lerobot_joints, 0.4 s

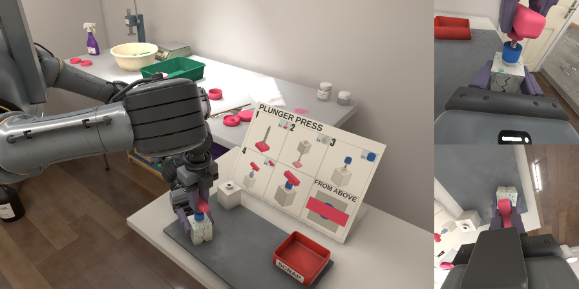R joints 112 34 -121 116 -66 9 -118, 431 -172 138, 0 0 -100, -96 -28 0, 21. L joints 54 22 -97 88 -3 12 -128, 431 -170 52, 7 -96 -25, -100 -8 0, 58. Torso joints 535. Base. Camera 246 -804 741, 30 79 -54, 94 -35 0
{"right_j1.pos": 112.3, "right_j2.pos": 33.9, "right_j3.pos": -121.4, "right_j4.pos": 115.5, "right_j5.pos": -65.5, "right_j6.pos": 8.9, "right_j7.pos": -117.7, "right_grip.pos": 22, "left_j1.pos": 54.5, "left_j2.pos": 22.2, "left_j3.pos": -97.1, "left_j4.pos": 88.3, "left_j5.pos": -2.5, "left_j6.pos": 11.5, "left_j7.pos": -127.9, "left_grip.pos": 62, "t1.pos": 535.2, "forward.pos": 0.0, "left.pos": 0.0, "turn_left.pos": 0.0}

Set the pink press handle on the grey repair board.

{"right_j1.pos": 114.7, "right_j2.pos": 34.0, "right_j3.pos": -121.5, "right_j4.pos": 116.2, "right_j5.pos": -65.9, "right_j6.pos": 11.0, "right_j7.pos": -117.2, "right_grip.pos": 0, "left_j1.pos": 54.4, "left_j2.pos": 22.1, "left_j3.pos": -97.1, "left_j4.pos": 88.1, "left_j5.pos": -2.5, "left_j6.pos": 11.6, "left_j7.pos": -127.9, "left_grip.pos": 51, "t1.pos": 536.5, "forward.pos": 0.0, "left.pos": 0.1, "turn_left.pos": 0.0}
